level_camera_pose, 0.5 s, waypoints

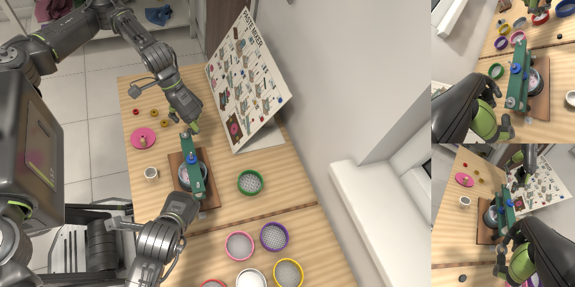R -80 752 251, 1 100 2, 23 -3 97, 9, tips 18 29 107, 18 62 108, 6 45 65, -10 42 58, -22 41 52. L -80 748 523, -9 100 5, -78 -10 62, 20, tips 17 -22 106, 17 -71 108, 6 -43 73, -10 -40 64, -22 -39 57. Base. Camera 916, 2 85 53, 100 -2 0
R480688313501600502523497597009t500500500i500500500m500500500r500500500l500500500 L480687381491600505422490562020t500500500i500500500m500500500r500500500l500500500 B500500500

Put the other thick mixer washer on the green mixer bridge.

R495685326501600502533498594000t500502498i501495498r500499500 L464687403496600502416496554020t500501500r500500502l500500502
